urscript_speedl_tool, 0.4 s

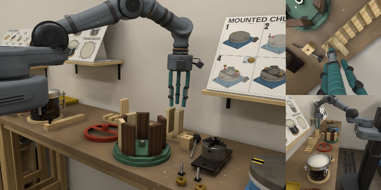R 148 252 994, -1 100 -1, -81 -1 59, 42. Base. Camera 414, 0 22 98, 100 -1 0

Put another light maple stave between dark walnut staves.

speedl(in_tool([-0.004, -0.001, 0.001, 0.01, 0.01, 0.02]), a=5)
rq_move(172)
set_base([0.000, 0.000, 0.000])
